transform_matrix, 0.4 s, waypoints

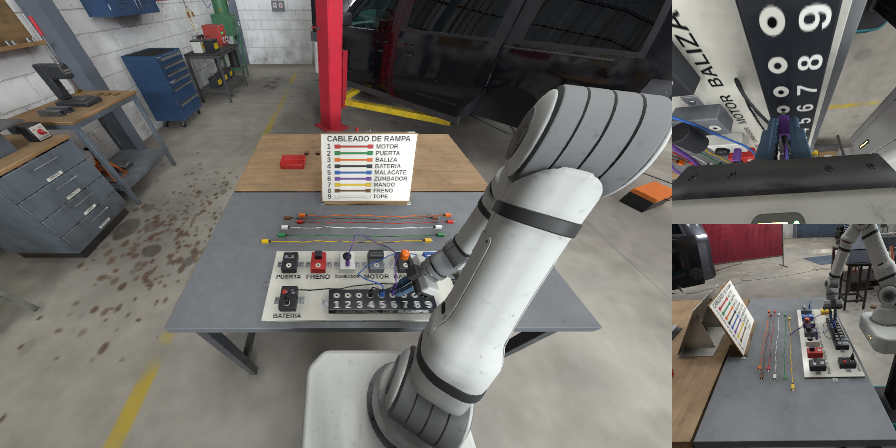R 342 -44 918, -1 55 -84, -100 -1 1, 13. Base. Head 0 46. Camera 4 150 1561, 70 0 -72, 0 -100 0
matrix: 0.001 -1.000 -0.010 0.342 -0.836 -0.007 0.548 -0.044 -0.548 0.008 -0.836 0.918; gripper: 0.013
base: 0.000 0.000 0.000
head: -0.001 0.801

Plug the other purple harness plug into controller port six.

matrix: 0.001 -1.000 -0.008 0.342 -0.836 -0.005 0.548 -0.045 -0.548 0.006 -0.836 0.904; gripper: 0.000
